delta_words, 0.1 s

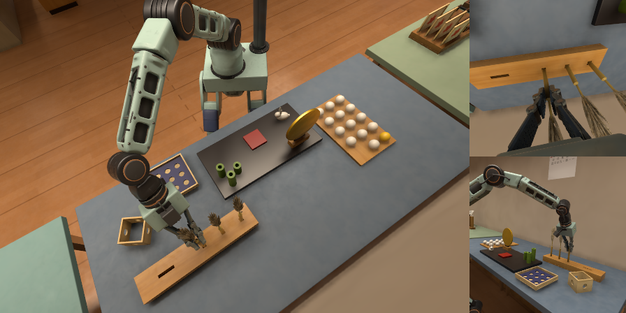R -155 647 90, 35 85 -40, 74 0 67, 11. Base. Camera 772, -7 88 47, 100 8 0

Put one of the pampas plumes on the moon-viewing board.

R left 1 up 31 away 15 ccw 1 close 3 B500500500
